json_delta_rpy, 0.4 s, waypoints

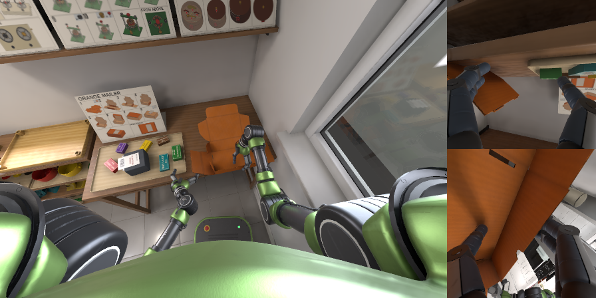R 440 -122 868, -55 -2 -84, -64 -63 44, 68, tips 0 -65 146, 12 19 147, -12 20 147. L 416 199 856, 83 -9 -55, 16 98 8, 113, tips 0 68 143, 12 -57 147, -12 -68 145. Base. Head -2 60. Camera 95 -1 1665, 50 -2 -86, -3 -100 0

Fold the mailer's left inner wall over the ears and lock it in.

{"right": {"position": {"x": -3.0, "y": -0.8, "z": -9.4}, "rotation": {"roll": -1.5, "pitch": 2.1, "yaw": 0.5}, "grip": 0.61, "thumb": {"thumb_x": 0.0, "thumb_y": -10.9, "thumb_z": -3.2}, "index": {"index_x": 0.0, "index_y": -3.2, "index_z": -0.8}, "middle": {"middle_x": 0.0, "middle_y": 0.0, "middle_z": 0.5}}, "left": {"position": {"x": 49.7, "y": -18.1, "z": 26.5}, "rotation": {"roll": -8.7, "pitch": 3.0, "yaw": -18.1}, "grip": 0.83, "thumb": {"thumb_x": 0.0, "thumb_y": -8.0, "thumb_z": 2.0}, "index": {"index_x": 0.0, "index_y": -1.0, "index_z": -0.1}, "middle": {"middle_x": 0.0, "middle_y": 1.0, "middle_z": 0.0}}, "head": {"pan": -0.2, "tilt": -0.2}}
